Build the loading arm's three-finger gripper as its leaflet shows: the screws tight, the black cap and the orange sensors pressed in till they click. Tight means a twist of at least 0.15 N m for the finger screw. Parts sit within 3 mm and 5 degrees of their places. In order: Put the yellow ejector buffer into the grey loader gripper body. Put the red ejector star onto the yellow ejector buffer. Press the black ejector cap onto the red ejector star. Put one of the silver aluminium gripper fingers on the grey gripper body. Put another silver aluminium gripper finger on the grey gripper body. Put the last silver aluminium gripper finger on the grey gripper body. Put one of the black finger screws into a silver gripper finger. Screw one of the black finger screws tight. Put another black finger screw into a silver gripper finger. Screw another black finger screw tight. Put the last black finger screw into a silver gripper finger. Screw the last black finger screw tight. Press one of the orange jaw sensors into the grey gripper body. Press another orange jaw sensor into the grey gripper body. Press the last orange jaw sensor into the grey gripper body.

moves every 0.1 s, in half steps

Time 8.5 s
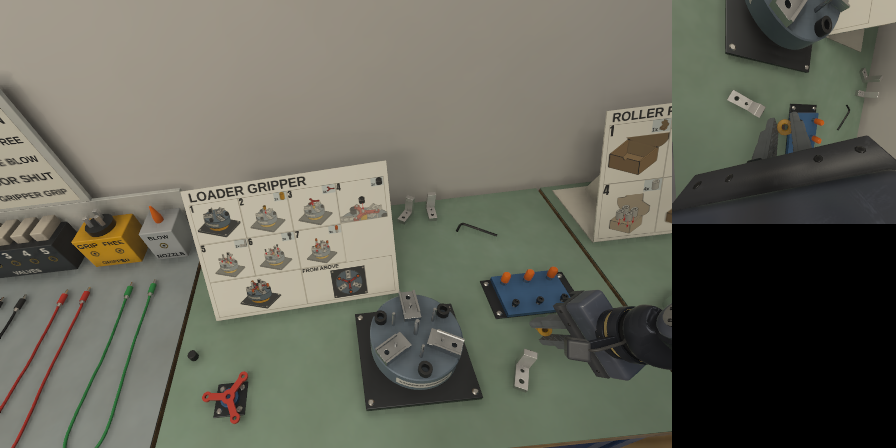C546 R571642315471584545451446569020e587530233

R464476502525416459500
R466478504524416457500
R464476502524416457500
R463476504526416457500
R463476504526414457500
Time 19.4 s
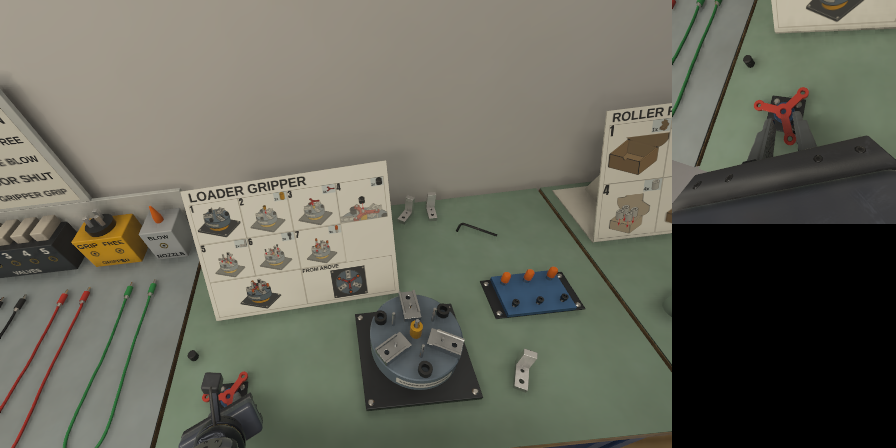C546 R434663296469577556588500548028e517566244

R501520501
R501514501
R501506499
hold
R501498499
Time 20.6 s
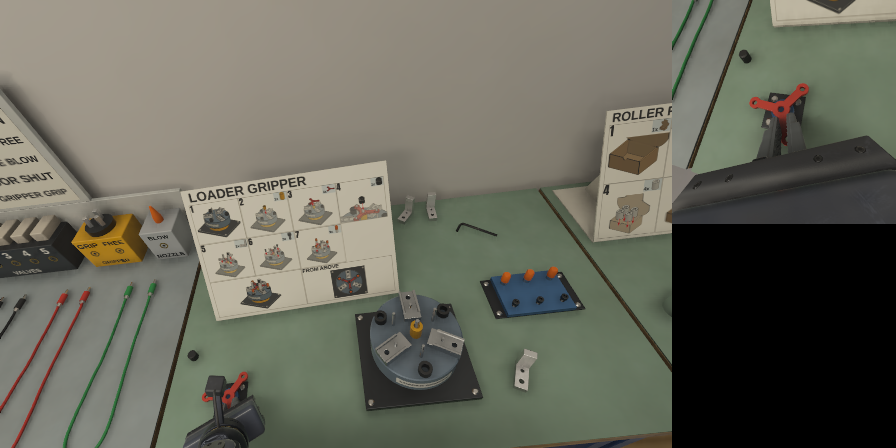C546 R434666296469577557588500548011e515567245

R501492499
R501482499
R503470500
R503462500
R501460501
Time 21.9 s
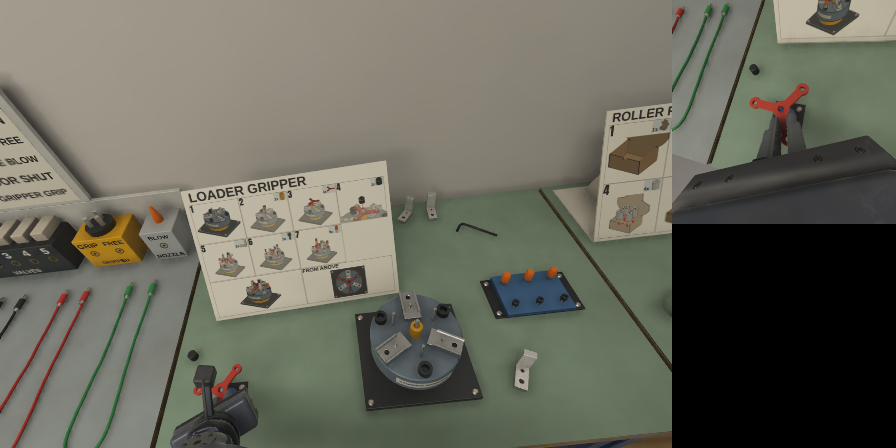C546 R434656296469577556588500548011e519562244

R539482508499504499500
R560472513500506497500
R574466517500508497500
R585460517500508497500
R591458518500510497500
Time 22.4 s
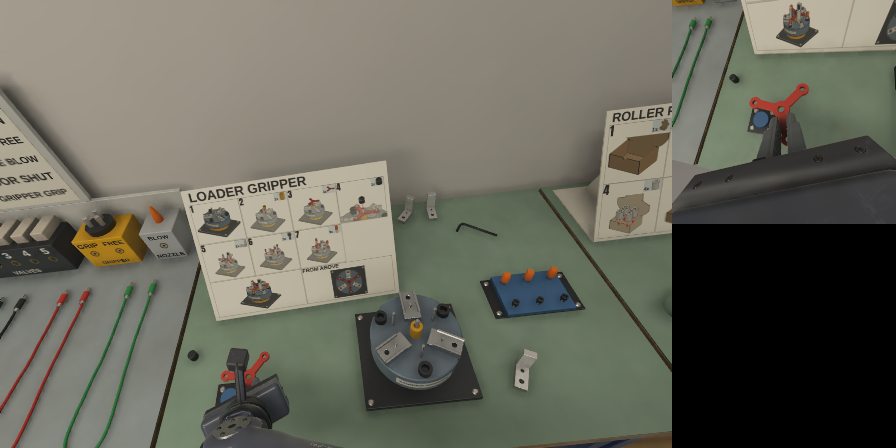C546 R450649299474577558590498543011e530552244

R594458521499510499500
R594458521499510499500
R594458521500512500500
R594462521500514500500
R594464521501514501500
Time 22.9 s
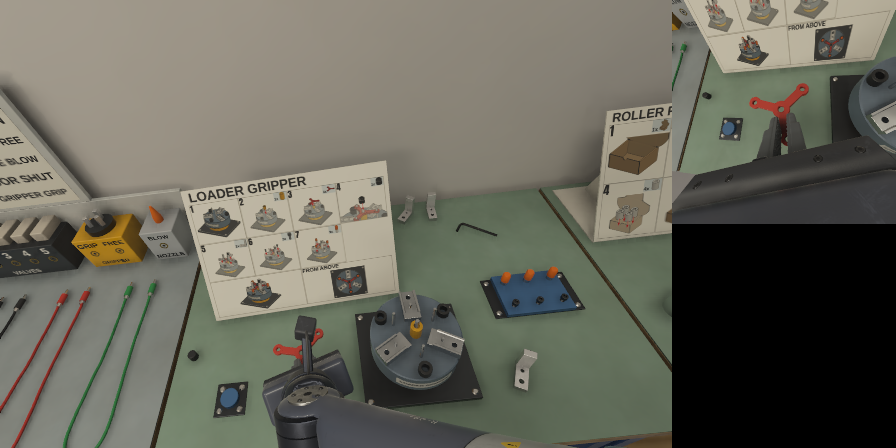C546 R475638304480578560594499534011e548540242

R597464521501514501500
R598466519501514501500
R598470519501516501500
R599474521501518501500
R598480522501518501500
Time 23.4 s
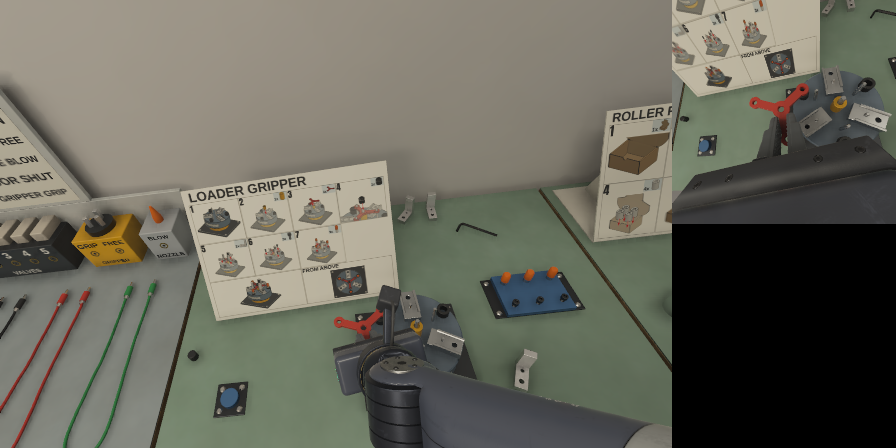C546 R499630309486577563598500522011e566533237

R591488520503516500500
R580496517501516499500
R562502512499514499500
R542508508499510499500
R522514504
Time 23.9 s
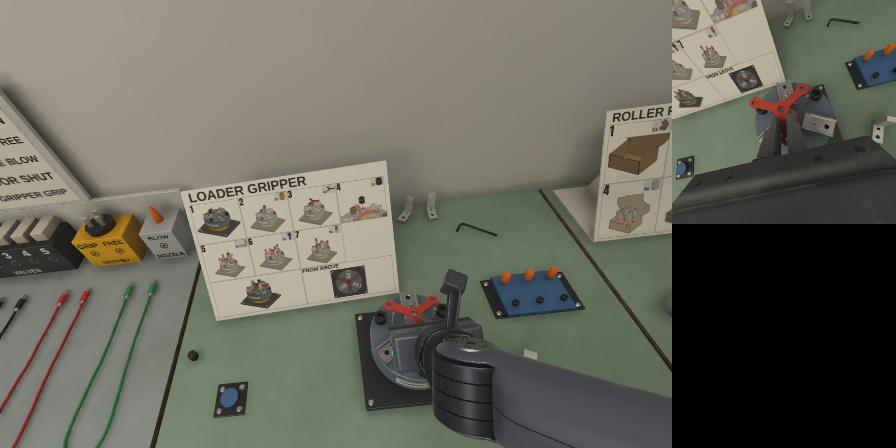C546 R520629313495577564600500507011e574531235

R507516502
R503512500
R501508499
R501504499
hold
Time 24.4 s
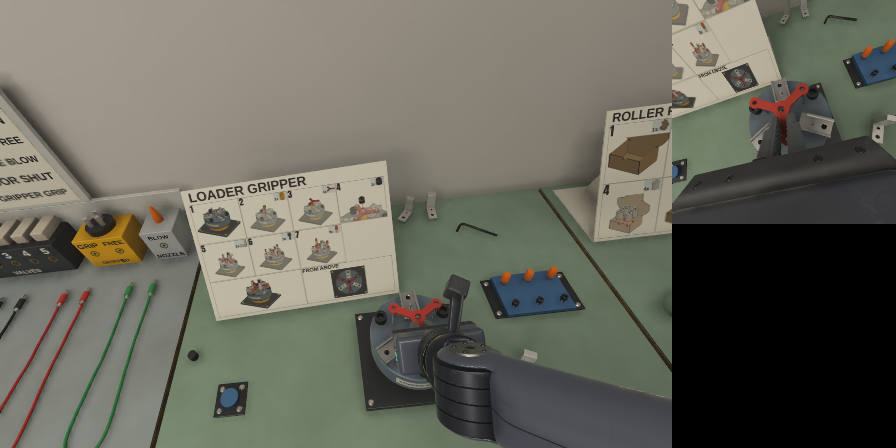C546 R521632314496576564600500507011e573531236

hold
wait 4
R503502500
R504508502499500501500
R504508502
R503506500
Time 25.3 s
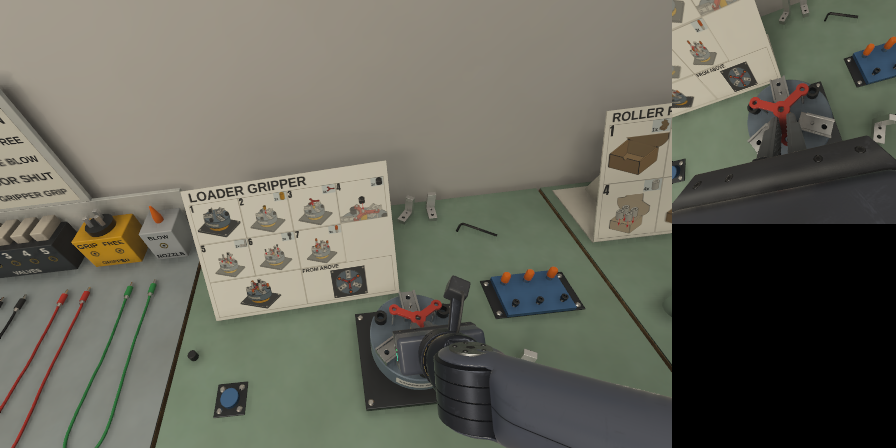C546 R521634314495577564600500507011e572531237

R501506499
R500510500
R501512501
R503514500
R503516500
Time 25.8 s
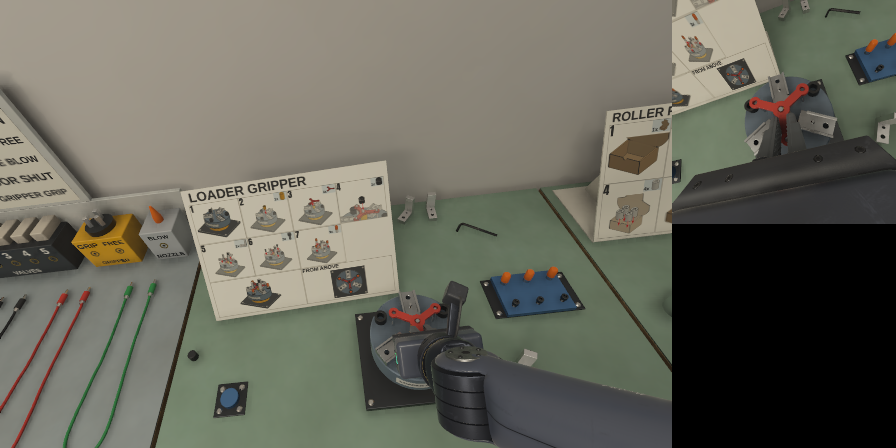C546 R521637314495577564600500507011e570532238

R501516499
R501512499
R503508500
R503504500
hold
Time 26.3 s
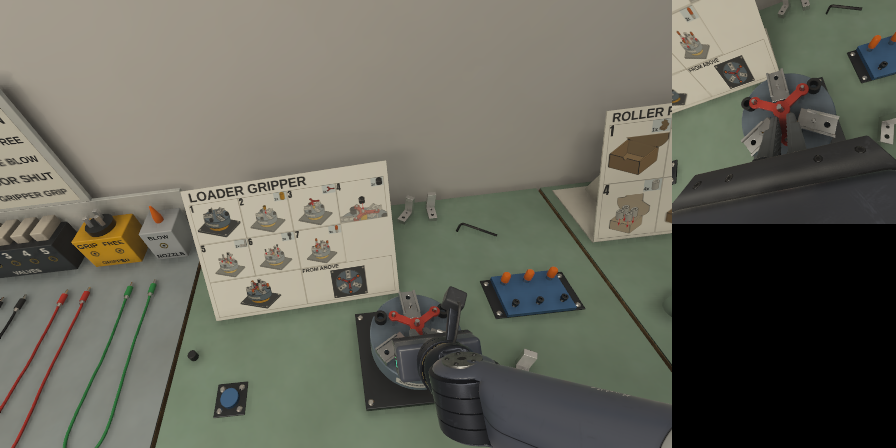C546 R521639314495577564600500507011e568533240

hold
R503502500500500500510
R503502500500500500509
hold
hold
hold
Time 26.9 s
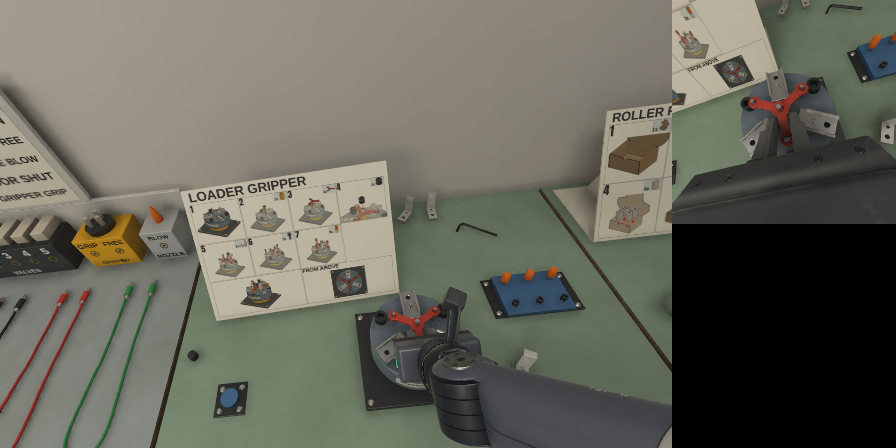C546 R521640314495577564600500507020e568533240

hold
R494480500
R484462501501496501512
R462454502504490504500
R435452505505486506500
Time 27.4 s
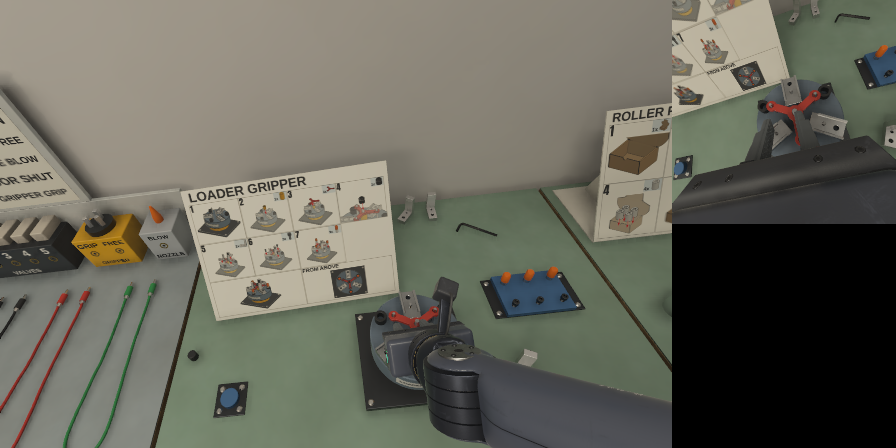C546 R515632315491575565599502512032e570532237

R413456505504484504500
R403466506503482503500
R398476509501480501500
R396486507501480499500
R396496507501482499500
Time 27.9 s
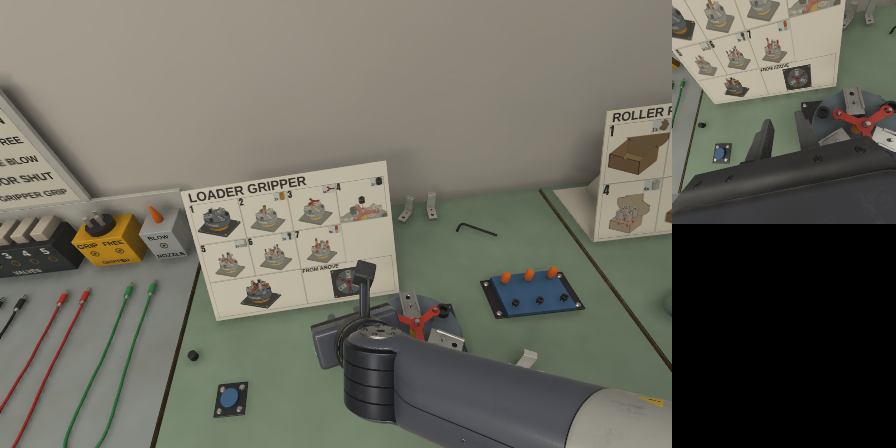C546 R488625317480574564596502528032e561535241

R398502506500482500500
R396508507499482499500
R399512507499482499500
R399518507500484500500
R401522506500484500500
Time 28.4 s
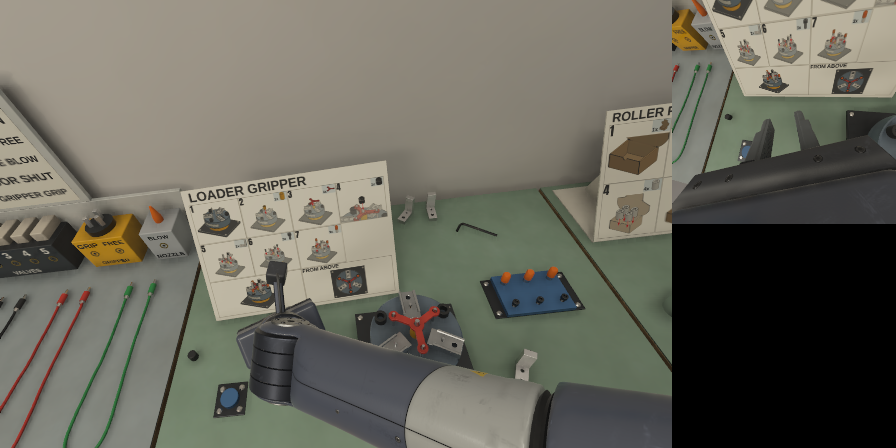C546 R459629319471575560590501543032e544543248

R401526506501484499500
R403530506501484499500
R403534506500484500500
R403538506500484500500
R406542506501484501500
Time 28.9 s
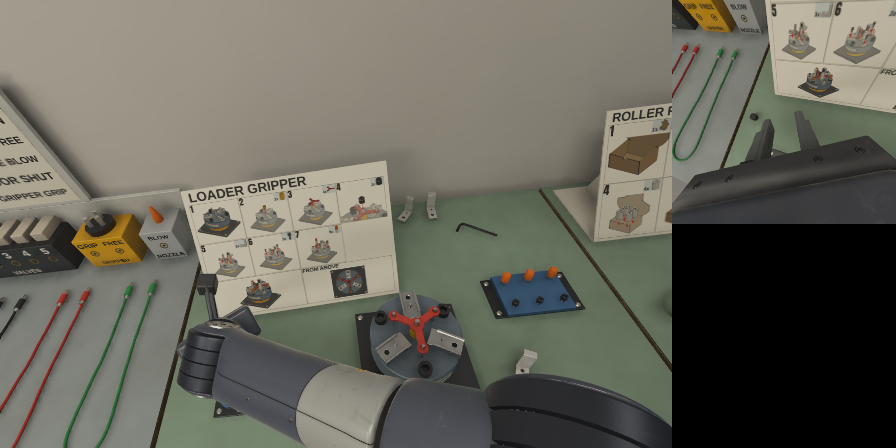C546 R435637321465575555584499555032e526559254

R409546507501484504500
R412552507501484504500
R416556505503484503500
R432550505503486503500
R449544503503490503500
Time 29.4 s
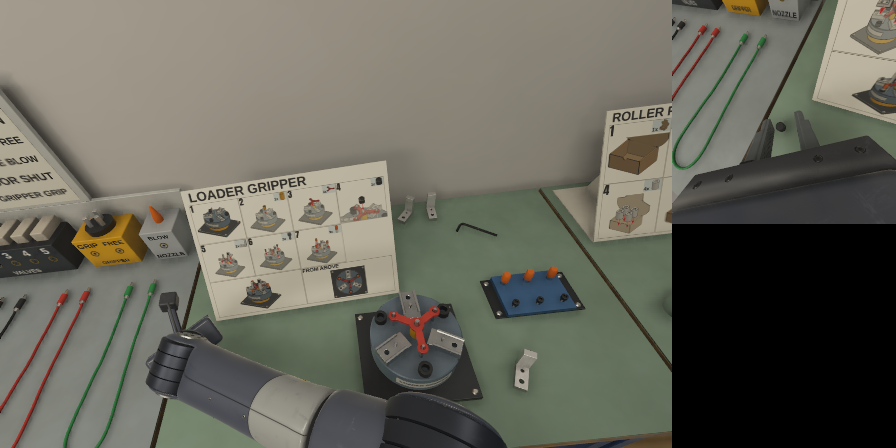C546 R410652323456574551575499566032e511582259

R467528503503494503500
R482518500501496501500
hold
R500500500
R503498500
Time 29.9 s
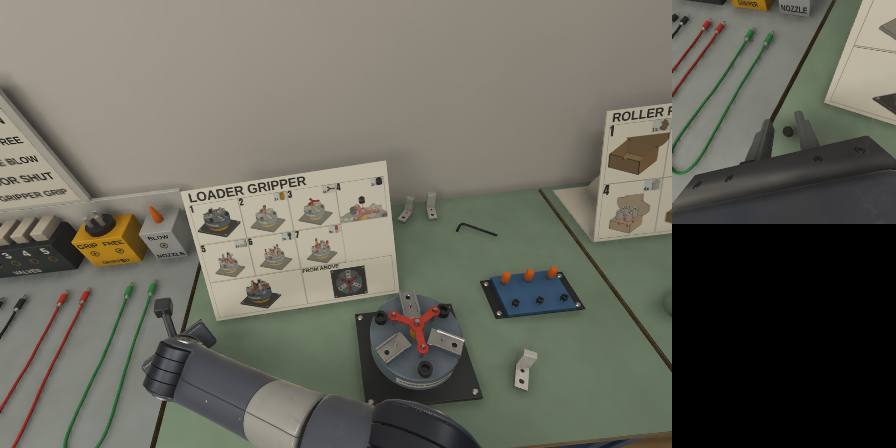C546 R406656323454573550573500568032e508590260

hold
hold
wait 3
R501504499
R500510497
R499518496
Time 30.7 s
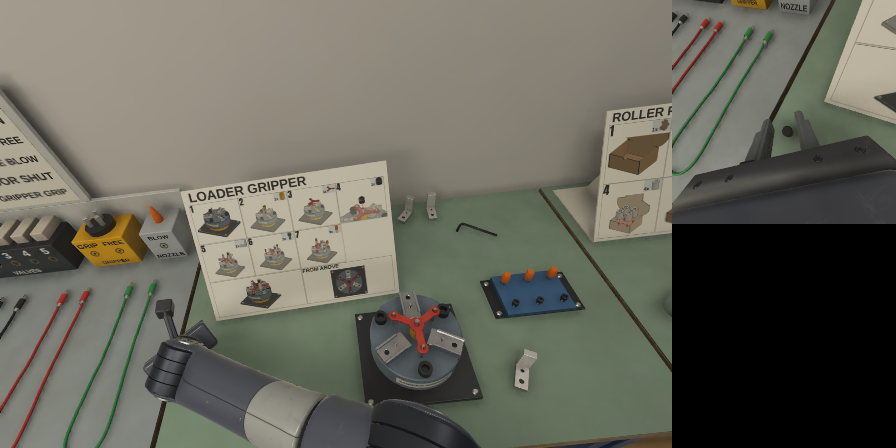C546 R406657323454573550573500568032e508591260

R499522496
R500526497
R500528497
R500526497
R501522499
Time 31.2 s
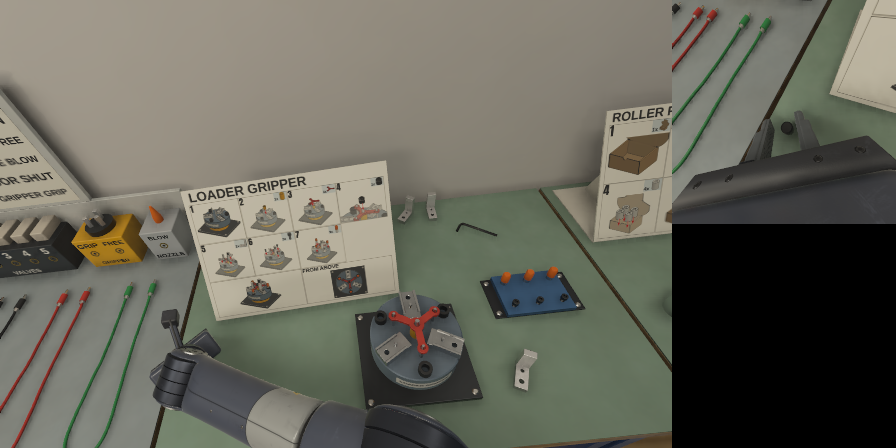C546 R406664322454573550573499568032e507595260

R503518500
R503514500
hold
hold
R501498499500498500477
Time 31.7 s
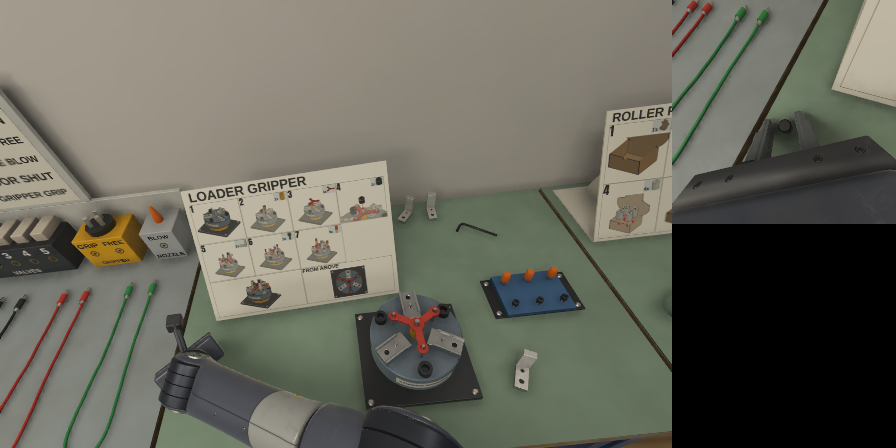C546 R406668322454573550573500568032e506597260

hold
hold
hold
hold
hold
R504496499
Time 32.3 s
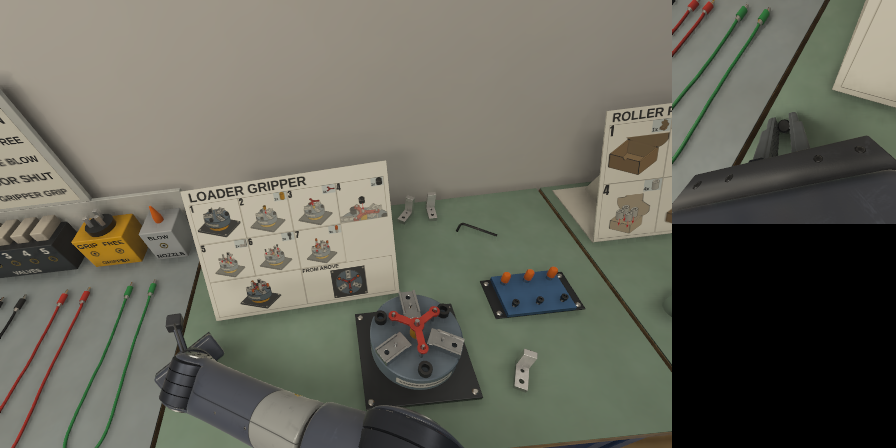C546 R406668322454573550573500569017e506597261

R504490499
R501480499
R501470499
R501462499
R503462500
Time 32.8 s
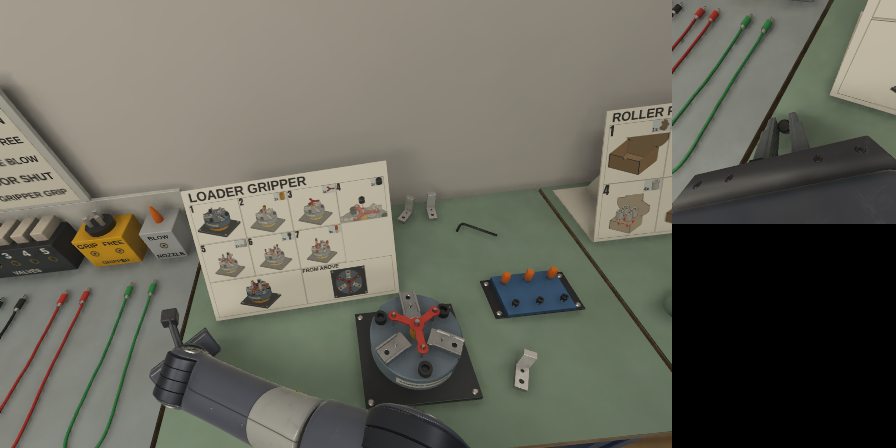C546 R406663322453573550573500569017e507594260

R503466500
R501478499
hold
R501498499
hold
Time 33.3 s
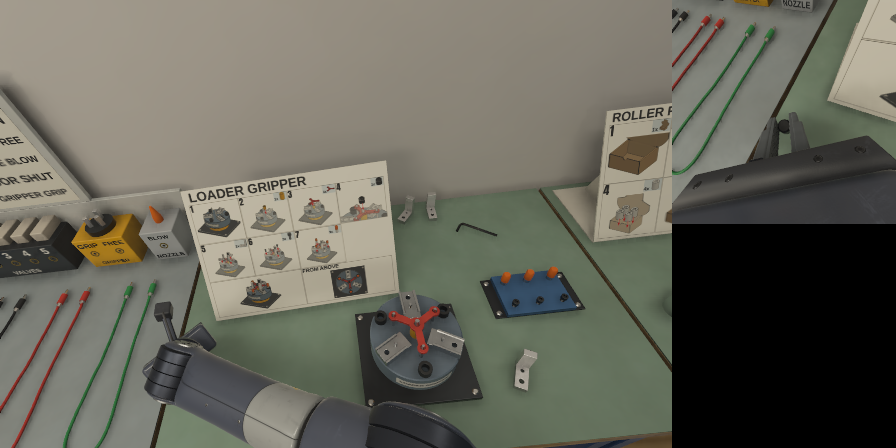C546 R406658322454573550573500569017e508592260

R507496499
R523490498499502499500
R543484499499504496500
R564474499497506494500
R581468497499506493500
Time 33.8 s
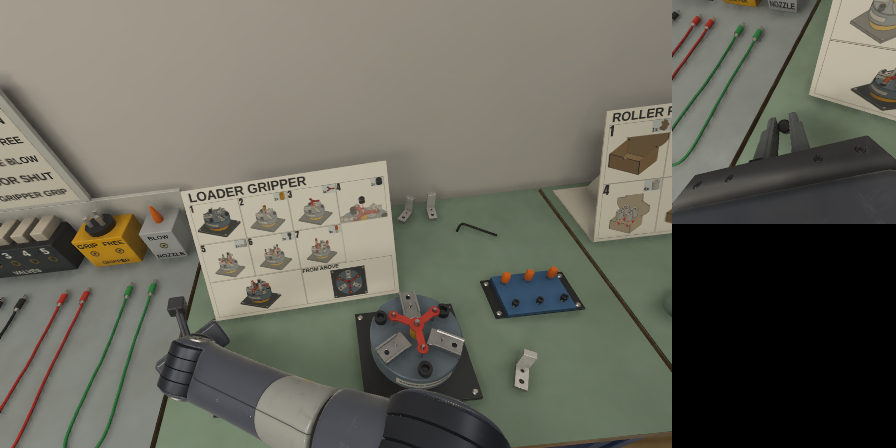C546 R414655322457575550574498567017e512582259

R594464496499506493500
R599462497499508493500
R602462500497508494500
R602462500499508496500
R601462498500508497500
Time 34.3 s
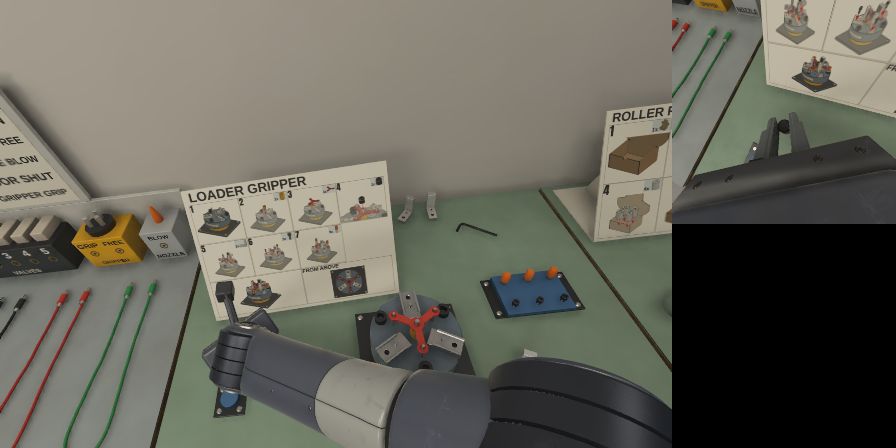C546 R439645322463577552578495562017e527559256

R601462498500510497500
R601464498500510500500
R602464500500510500500
R602466500501510501500
R602466500501510501500
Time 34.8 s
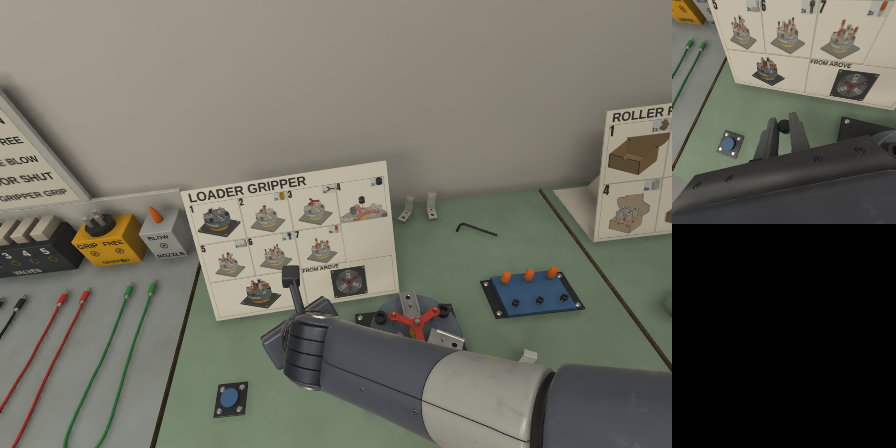C546 R469635321468576556584495554017e545544251

R601468498503510503500
R603470498503512503500
R603474498503512503500
R602476500501512504500
R605480500501514504500
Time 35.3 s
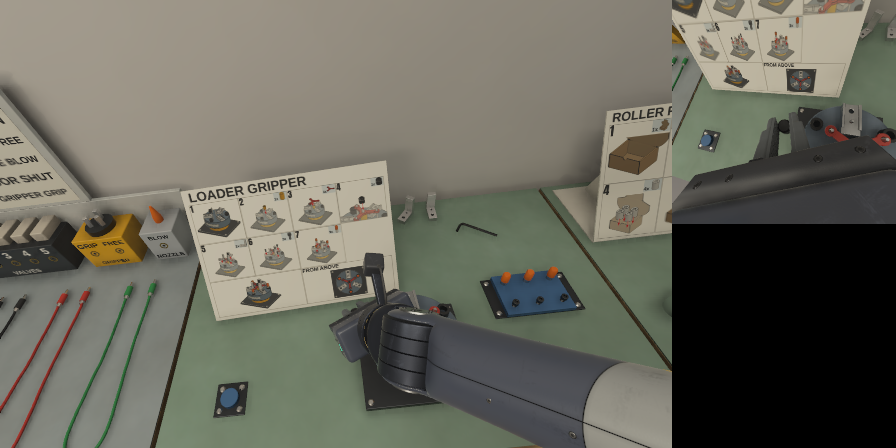C546 R497628321471574561589498545017e564534243

R605484500501516504500
R596492499501514504500
R584498500501512501500
R564504499500512500500
R544506498500508500500
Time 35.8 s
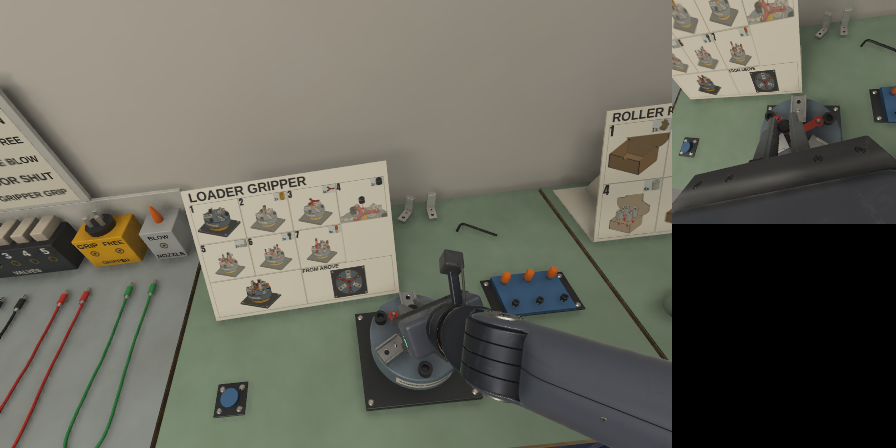C546 R517627320476573564594500535017e576531235

R524512500500504500500
R508516500
R500514500
R500508500
hold
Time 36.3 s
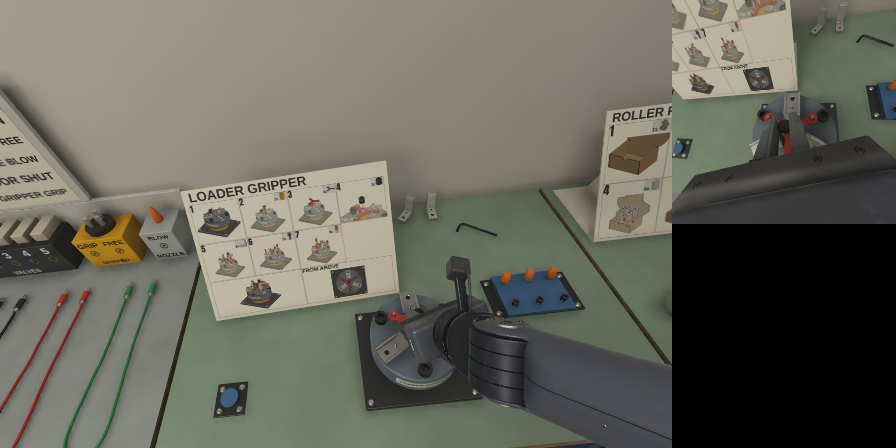C546 R520631320477573564594500533017e576531236

hold
R501500499
hold
hold
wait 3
R503502500499500501500
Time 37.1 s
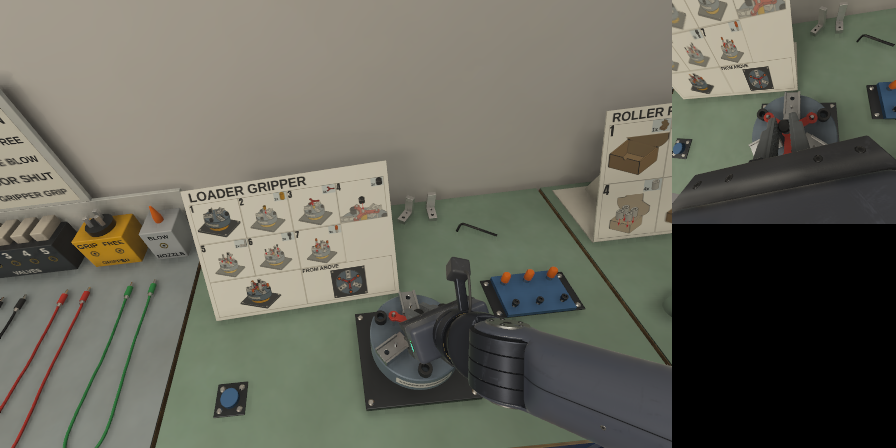C546 R520631320477573564594500533017e576531236

R503506500
R503506500499500501500
R503506500
R501508499
R500508500
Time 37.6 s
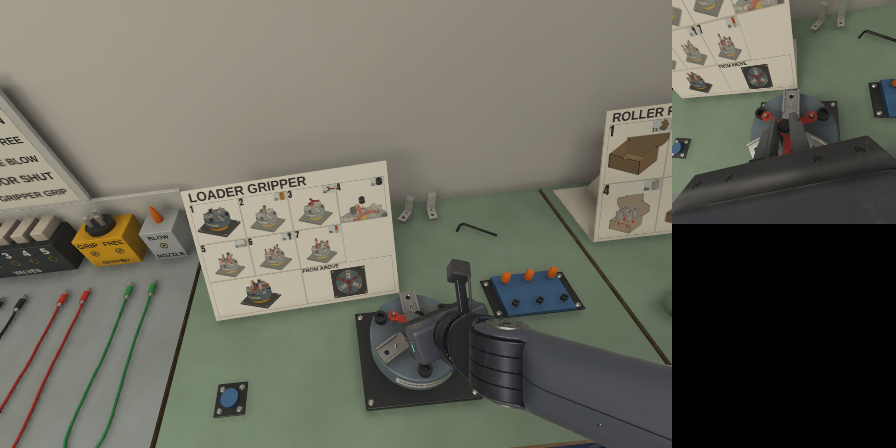C546 R520633320477573564594501533017e575531237

R501510499
R503512500
R501514499
R501514499
R501512499
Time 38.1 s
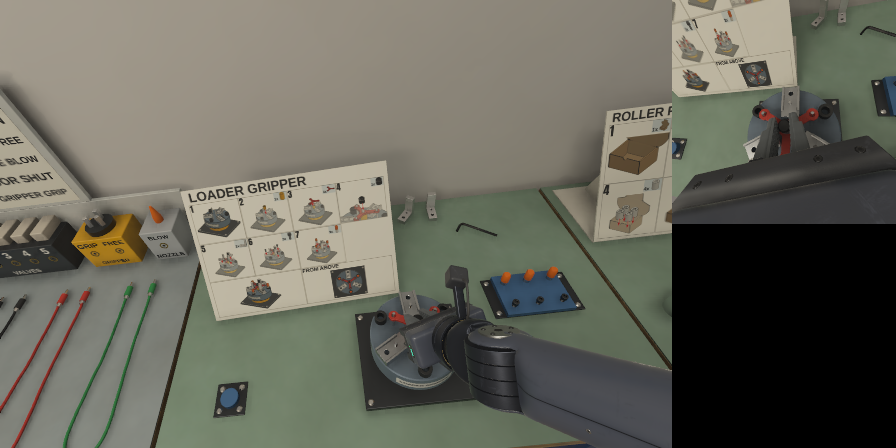C546 R520636320476573564594501533017e573532239

R503510500
R503510500
hold
R503502500
R501496499
R503494500
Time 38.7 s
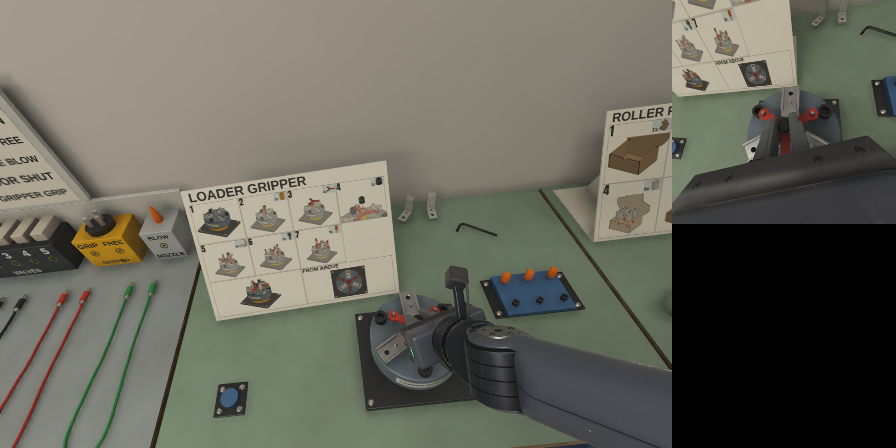C546 R520636320477573564594501534017e573532239

R503492500
hold
hold
R503490500501500501510
R503490500501500501508
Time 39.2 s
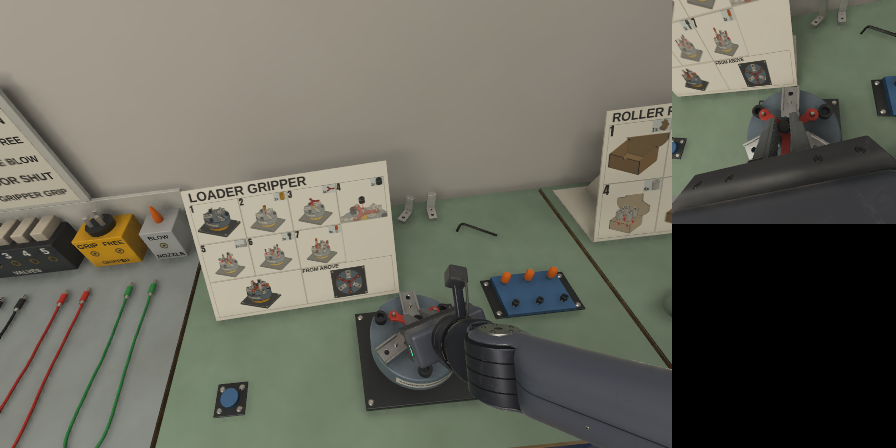C546 R520635321477573564594501533023e573532239

hold
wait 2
R501500499
hold
hold
R501482499499502501500
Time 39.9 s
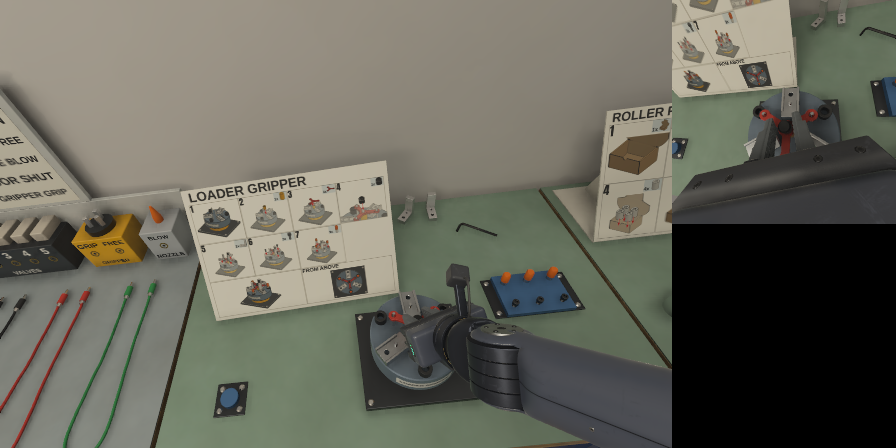C546 R520635320476573564594501533025e574532239

R504468499495508507500
R514470498489530523500
R527482497481554539500
R534490496476568548500
R536496495473574551505
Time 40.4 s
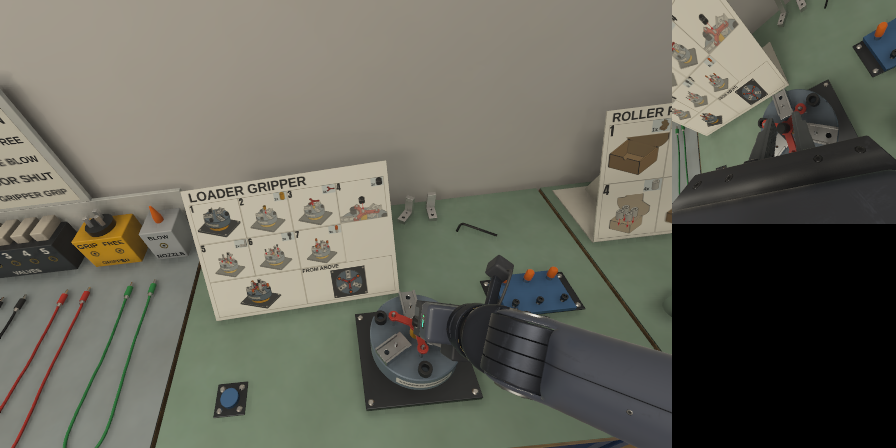C546 R526629319480576562594533490025e579530234

R536500495473574551500
R536502495473576551500
R536504495473576548500
R534506493472576547500
R533508495472576547500
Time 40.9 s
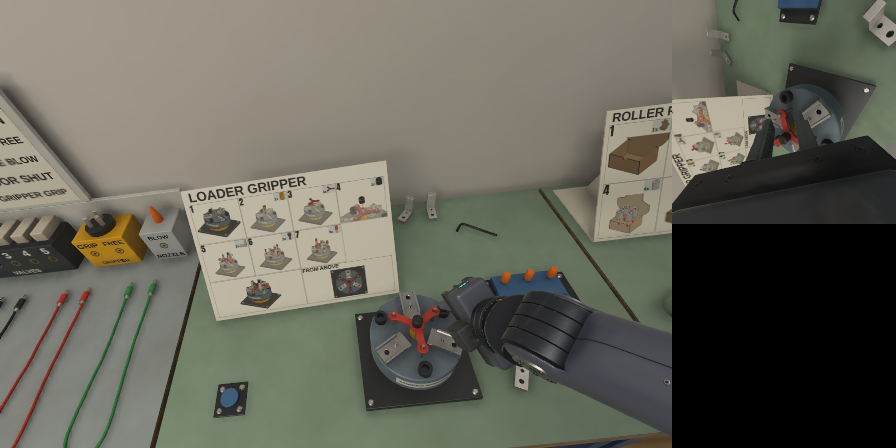C546 R535630318484583554539556427030e582530231

R533510495474576545500
R533510495472578544500
R534512493471578542500
R533512495472578541500
R530512495474580540500
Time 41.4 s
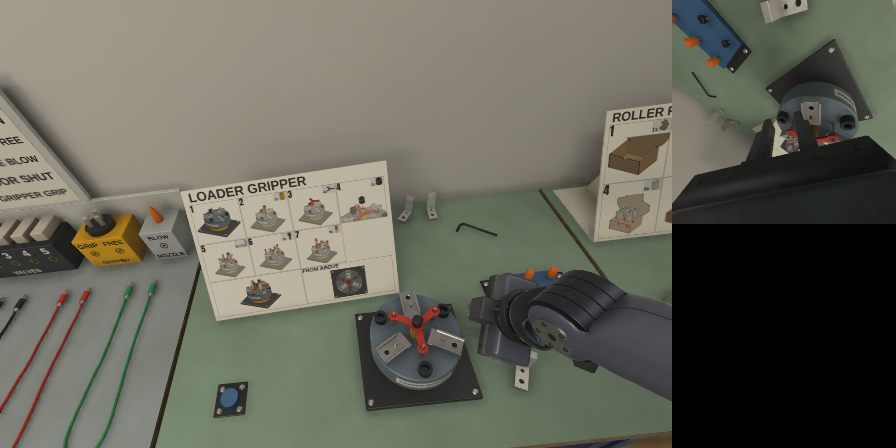C546 R543633316484589543457533416030e583530231

R530512495472580541500
R530514495472580538500
R530514495471580537500
R530514495471580537500
R529514496471580537500
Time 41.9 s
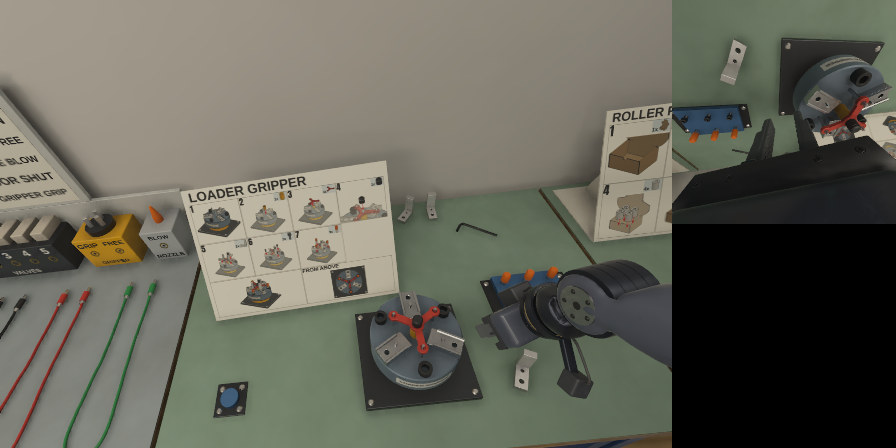C546 R551637315480592532406490468030e584530233

R527514494470580535500
R527514494470582535500
R529514493468582534500
R529514496468580534500
R526516496468580534500
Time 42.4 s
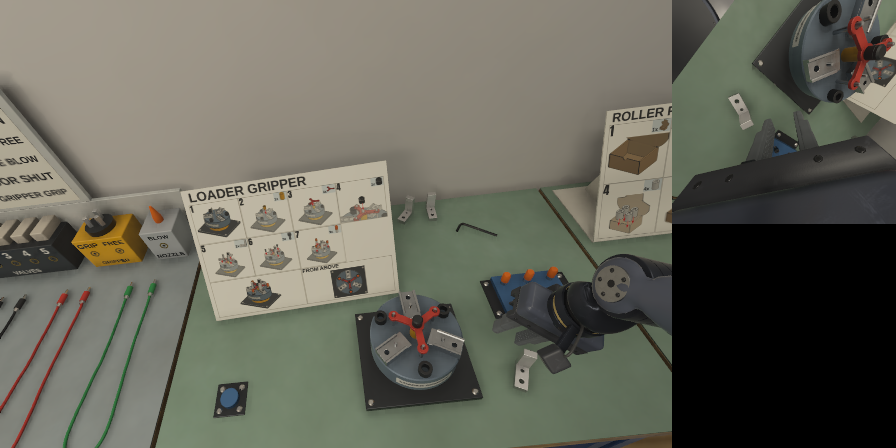C546 R558641314470592524421462547030e585530237

R526516496467580532500
R526514496464578532500
R526514496464578532500
R526516496464578532500
R524516494463578533500
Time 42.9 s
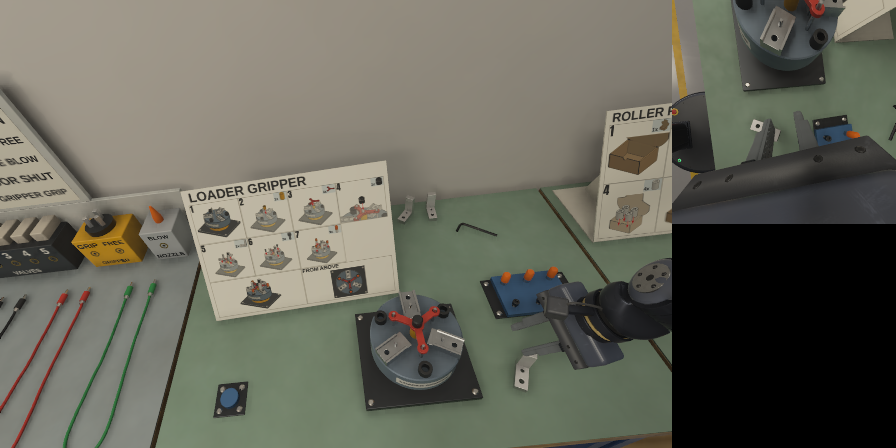C546 R564645313459589521481469593030e587531243

R523514496464576532500
R520514495469564528500
R516510497475550523500
R511508498481534515500
R507504499488520508500
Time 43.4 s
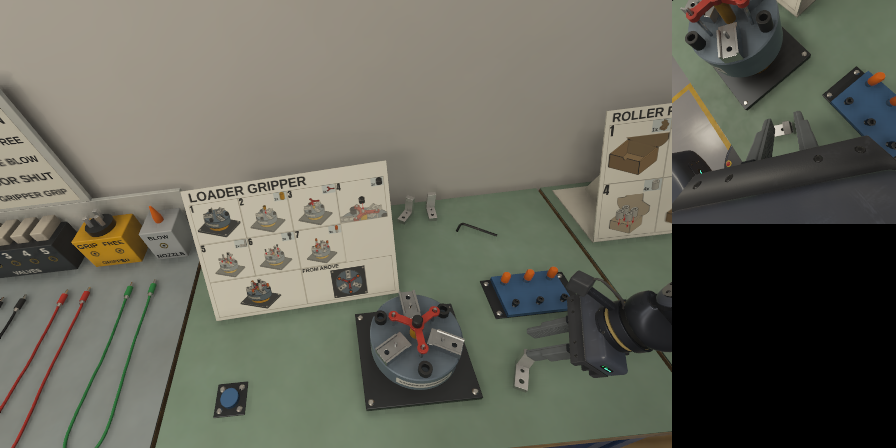C546 R569649312450583522537497593030e590533248

R503500500496508504500
R501500499
hold
hold
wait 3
R500518497
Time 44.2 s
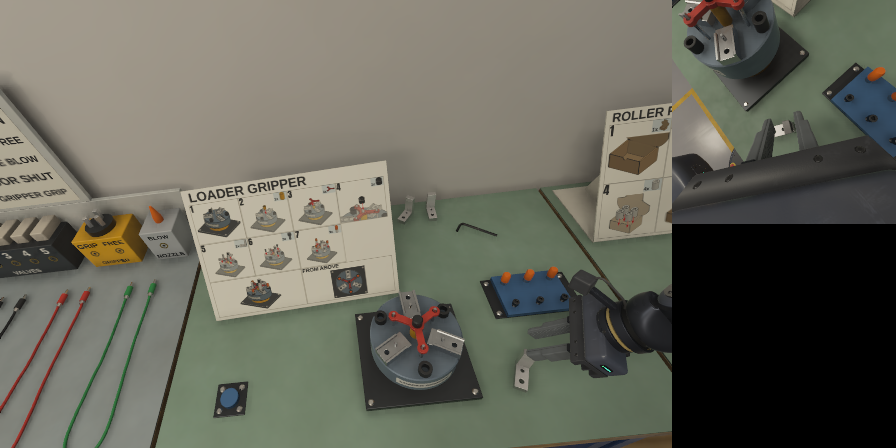C546 R569649312449583523540500591030e591533249

R499536496
R499542499
R499538499
R500532497
R501522499
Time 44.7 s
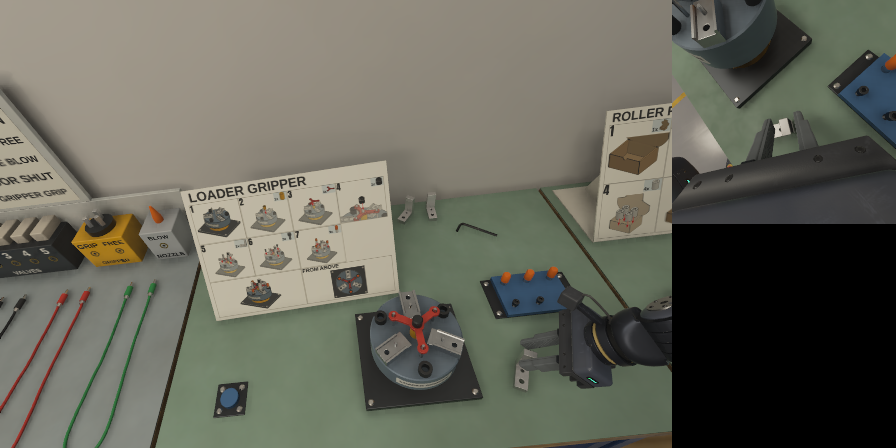C546 R569659311449583522540500592030e592536258

R501510499
R500502500
hold
R500500500500502500477
hold
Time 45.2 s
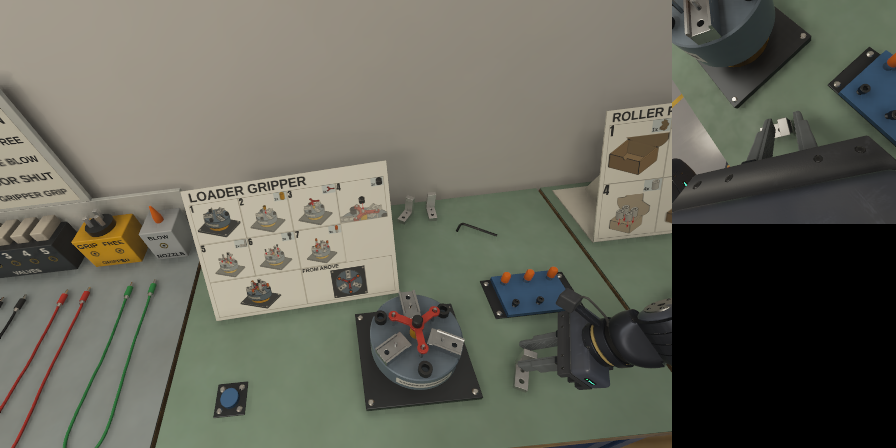C546 R569660312449583523541500591024e593537260

R501498499500500500500
hold
hold
hold
R500498500500500500495
R500492500
